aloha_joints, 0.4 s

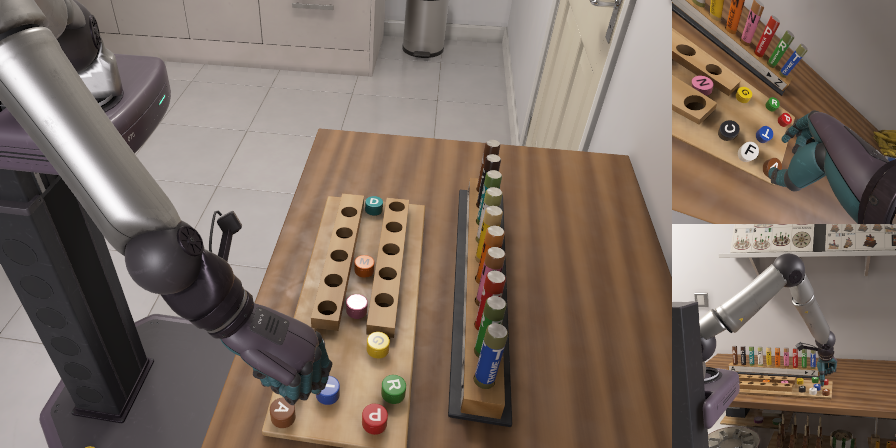R joints 70 53 27 94 31 16 -84, 483 -351 71, 0 0 -100, 100 -1 0, 28, tips 15 17 125, 15 77 125, 6 43 74, -10 40 66, -21 39 59. Torso joints 776. Base. Camera 613 -753 685, -14 74 -65, 98 18 -1
[1.213, 0.931, 0.480, 1.634, 0.539, 0.284, -1.468, 0.29, 0.015, 0.017, 0.125, 0.015, 0.077, 0.125, 0.006, 0.043, 0.074, -0.010, 0.040, 0.066, -0.021, 0.039, 0.059, 0.776, 0.000, 0.000, 0.000]

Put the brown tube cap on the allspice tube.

[1.256, 0.980, 0.486, 1.601, 0.521, 0.296, -1.505, 0.29, 0.015, 0.017, 0.125, 0.015, 0.077, 0.125, 0.006, 0.043, 0.074, -0.010, 0.040, 0.066, -0.021, 0.039, 0.059, 0.776, 0.000, 0.000, 0.000]
